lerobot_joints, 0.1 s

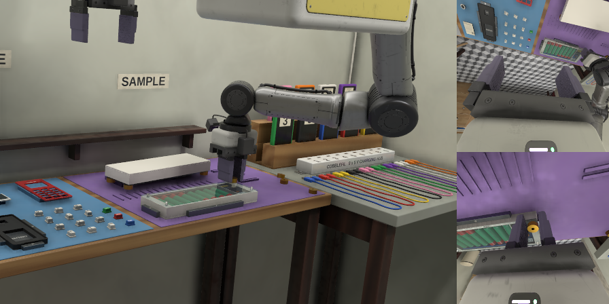R joints 2 36 -31 110 32 -91 41, 349 -258 41, 0 1 -100, -8 -100 -1, 23. L joints 75 26 -79 117 80 -100 88, 420 53 332, 0 0 -100, 0 -100 0, 94. Torso joints 487. Base. Camera -563 778 405, 65 -73 -22, -73 -68 9
{"right_j1.pos": 2.2, "right_j2.pos": 36.1, "right_j3.pos": -31.2, "right_j4.pos": 110.5, "right_j5.pos": 31.8, "right_j6.pos": -91.2, "right_j7.pos": 41.5, "right_grip.pos": 24, "left_j1.pos": 74.9, "left_j2.pos": 26.2, "left_j3.pos": -79.2, "left_j4.pos": 116.5, "left_j5.pos": 79.6, "left_j6.pos": -99.5, "left_j7.pos": 88.2, "left_grip.pos": 100, "t1.pos": 486.9, "forward.pos": 0.0, "left.pos": 0.0, "turn_left.pos": 0.0}

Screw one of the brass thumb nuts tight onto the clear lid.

{"right_j1.pos": 3.8, "right_j2.pos": 34.6, "right_j3.pos": -31.9, "right_j4.pos": 109.2, "right_j5.pos": 31.1, "right_j6.pos": -92.1, "right_j7.pos": 41.6, "right_grip.pos": 24, "left_j1.pos": 74.8, "left_j2.pos": 26.3, "left_j3.pos": -79.2, "left_j4.pos": 116.7, "left_j5.pos": 79.6, "left_j6.pos": -99.5, "left_j7.pos": 88.3, "left_grip.pos": 100, "t1.pos": 486.9, "forward.pos": 0.1, "left.pos": -0.1, "turn_left.pos": 0.0}
